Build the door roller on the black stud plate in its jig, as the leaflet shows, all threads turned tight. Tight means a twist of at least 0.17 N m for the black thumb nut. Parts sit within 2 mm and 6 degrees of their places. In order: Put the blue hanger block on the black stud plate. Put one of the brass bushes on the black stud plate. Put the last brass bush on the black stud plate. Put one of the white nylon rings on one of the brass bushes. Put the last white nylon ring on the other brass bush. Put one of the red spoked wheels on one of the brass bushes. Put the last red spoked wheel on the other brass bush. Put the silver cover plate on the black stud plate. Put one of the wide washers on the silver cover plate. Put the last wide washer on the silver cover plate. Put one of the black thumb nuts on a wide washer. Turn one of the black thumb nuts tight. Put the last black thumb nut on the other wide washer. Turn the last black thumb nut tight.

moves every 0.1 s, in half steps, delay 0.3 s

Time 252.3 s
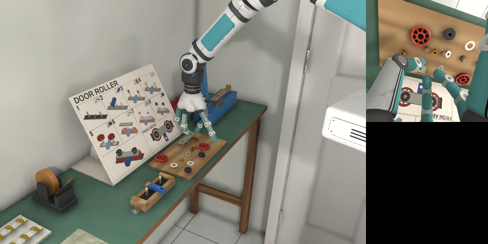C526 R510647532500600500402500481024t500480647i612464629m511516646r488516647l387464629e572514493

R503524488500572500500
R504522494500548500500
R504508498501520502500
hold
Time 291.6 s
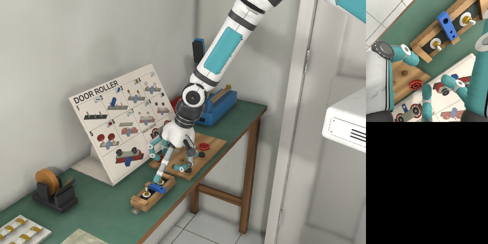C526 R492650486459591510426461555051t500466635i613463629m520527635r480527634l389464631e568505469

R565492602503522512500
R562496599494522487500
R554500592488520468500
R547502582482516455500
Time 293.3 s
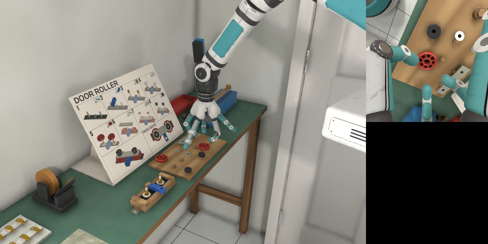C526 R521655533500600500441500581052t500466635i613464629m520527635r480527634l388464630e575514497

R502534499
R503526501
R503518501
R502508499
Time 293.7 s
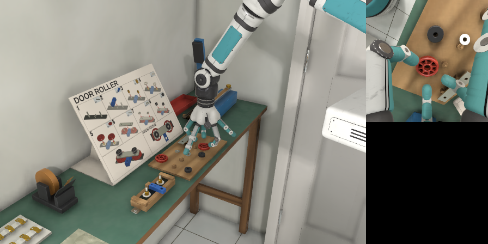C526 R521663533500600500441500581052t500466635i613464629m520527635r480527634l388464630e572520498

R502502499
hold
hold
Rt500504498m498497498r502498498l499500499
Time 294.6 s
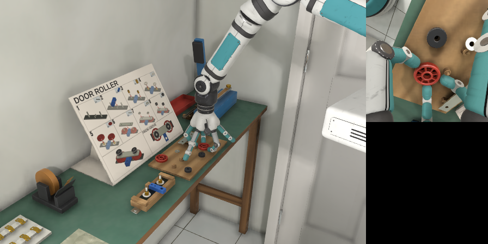C526 R521667533500600500441500581044t500470633i613464629m517524633r482524633l389464631e572522499

Rt500498500m499499499r500500499
Rt500501499i499500501m499499498r501499498l499500499
Rt500506497i495501504m499499497r501499498l502501502
Ri493502506r502497498l506502505
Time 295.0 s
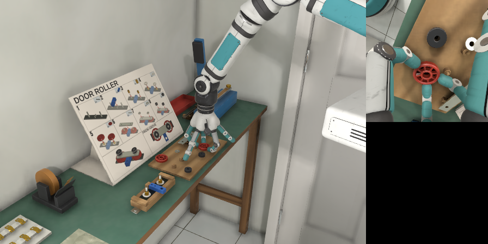C526 R521667533500600500441500581041t500468633i613464629m516521633r484521633l389464631e572522499

Rt500505497m498497498r503496498l507502505
Rt500505497i494502505m497496499r503495498l507502505
Ri494502505l506502504
Ri494502505l507502504
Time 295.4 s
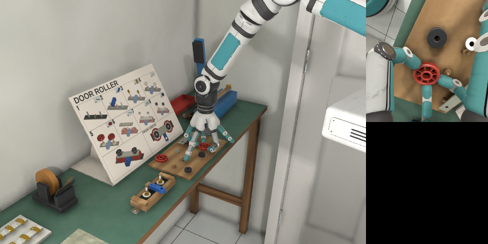C526 R521667533500600500441500581039t500471632i607465634m516522632r484521632l395466636e572522499

Ri494502505l507502504
R503488501t500504498i495502503m498496498r502496498l507502504
R502470499502498499500l507502504
R493454485502496499500i497501502l506502503
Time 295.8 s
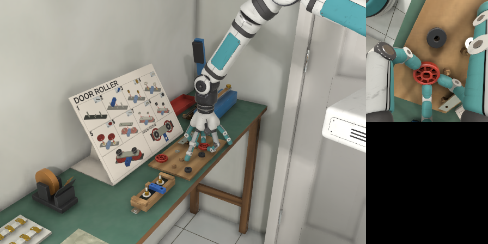C526 R521666533500600500441500581039t500471632i604466637m515521633r485521632l403469641e572522499

R479446463500492500500i495502503
R466452439500490500500
R453462418500488500500
R446472408500488500500i497501502r502495498
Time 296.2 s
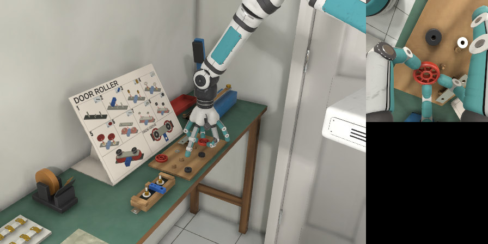C526 R519658530500600500438500579039t500471632i598468641m516521633r484521632l410471645e573515495

R442478405500490500500
R444482404498490501500
R444486404498488501500t500503499m499497499r501496498
R442490405498490501500i501499499
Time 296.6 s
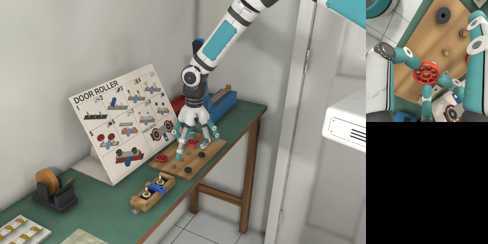C526 R507652511500600501432499573039t500471632i594470644m515521633r484521632l410471645e568512483

R442494405500490500500l499500500
R444494404500490500500
R444496404498488501500t500504498i499500500
R445500406498488501500
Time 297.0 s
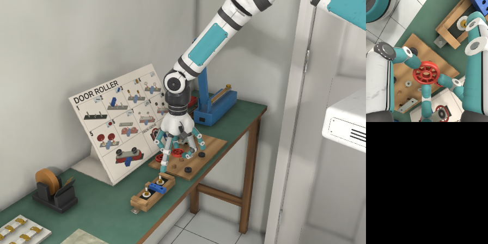C526 R495650493500600500427500568039t500470633i593470644m516521633r484520632l410471645e565513475

R446502408498488501500
R453506418499490503500i498501501
R463508436501490502500
R478514460500492500500
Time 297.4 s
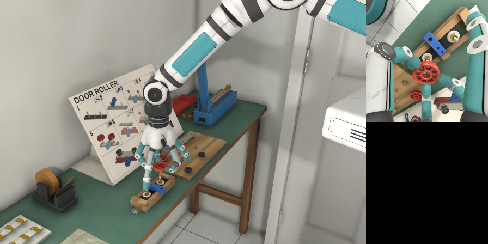C526 R481650469501600500420500561039t500470633i593470644m516521633r484520632l409471645e558521461

R490522483
R500522496
R502510499499498503500
hold
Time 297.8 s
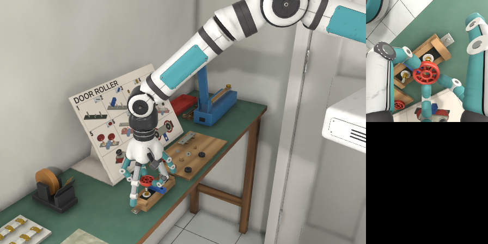C526 R475654460501600500417500556039t500470633i591470644m516521633r484520632l409471645e555528456

hold
R503500501
R501506502
R501516502
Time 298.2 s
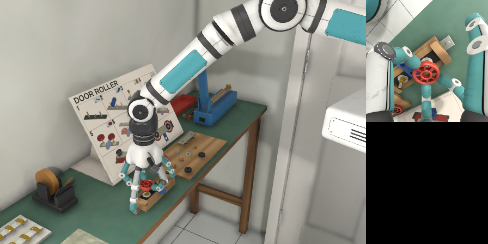C526 R475656460500600500417500556039t500470633i591470644m516521633r484520632l409471645e555529456

R503522501
R504518500
R502508499
R502504499
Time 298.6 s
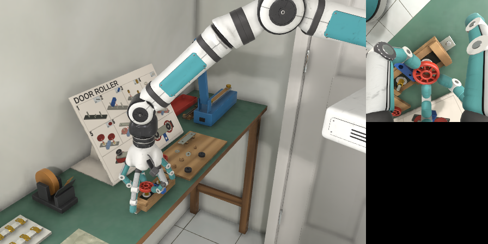C526 R474659460500600500417500556039t500470633i591470644m516521633r484520632l409471645e554532456

R502504499
R504502500
hold
hold
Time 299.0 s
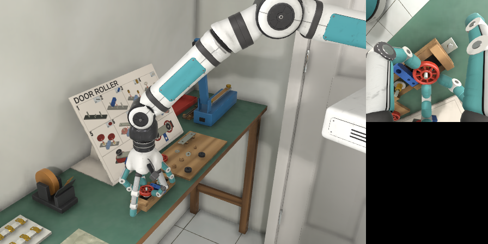C526 R474661460500600500417500556039t500470633i591470644m516521633r484520632l409471645e554533456

Rm500498499
Rt500503498
Rt500501500m500499500r500499500
R502496499t500499500m500501500r500501500
Rr499501500
Rt500499500m501501500
R503496501m501501500r499501500
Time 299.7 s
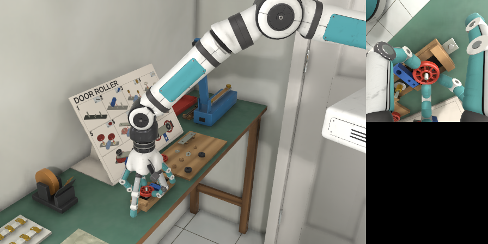C526 R475661460500600500417500556039t500469633i591470644m516521633r484520632l409471645e554533456

R503492501t500497501m502503500r498502500
R503476501t500496502i507498496m504505502r497505502l493498496
R503460501501500502500t500498500i513496492r497505502l487496492
R505450511501500517500i513496492r498504502l484495490
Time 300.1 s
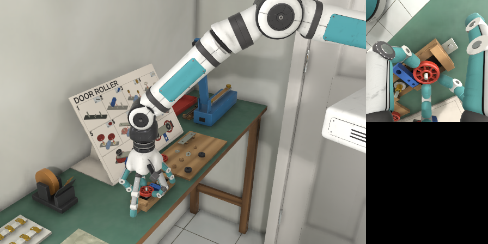C526 R474661460500600500417500556042t500468633i591470644m517522633r483522632l409471645e554533456

R510448522501498532500i513496491l488496491
R513456534504498544500t500501500i510497492m500501500l490496492
R514468542508498551500t500500501i508497493
R516478550508498553500l496499497
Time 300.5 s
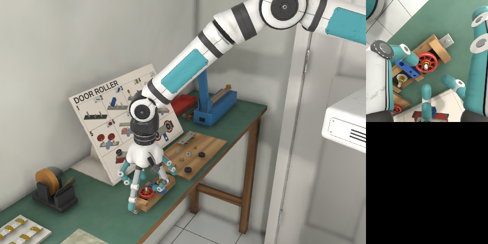C526 R474654461495600500417495556051t500466634i601467638m520527635r480526634l398467638e556525456

R516482556508500553500l496499496
R517484573514500551500
R519486592519500542500
R520492605516500512500
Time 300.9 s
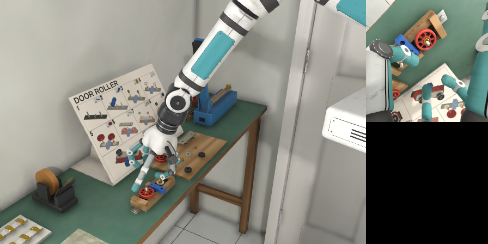C526 R476647471455589506425459553052t500466634i612464630m520528635r480527635l390464631e565508462

R516498605509500481500
R509500590501502458500
R508506571494502448500
R506508558489500446500
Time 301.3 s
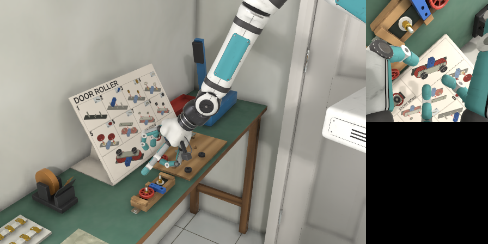C526 R479645488438577514436440547052t500466635i612463630m520528635r480527635l387464629e567507469

R507512554485498447500
R504518542484498450500
R502526534486498454500
R504530520491498471500
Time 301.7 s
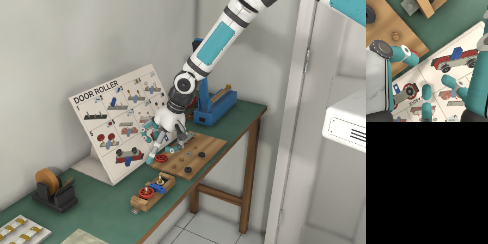C526 R482647506473596509418472549052t500466635i612463630m520528635r480527635l387464629e565515479

R505532506497500488500
R504520500
R504506498500500500500
hold
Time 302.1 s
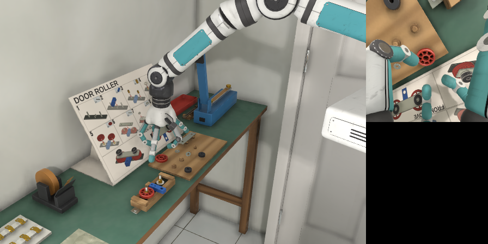C526 R483654512499600500413500549052t500466635i612463630m520528635r480527635l387464629e560530483

hold
R503516501
R503534501
R503542501
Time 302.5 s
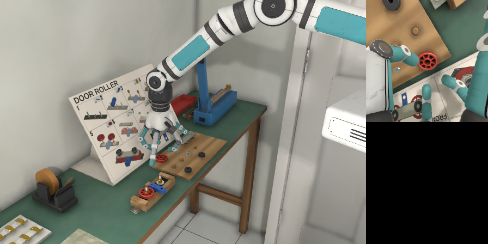C526 R483655512500600500413500549052t500466635i612463630m520528635r480527635l387464629e560531483

R500534500
R502526499
R502518499
R504510500
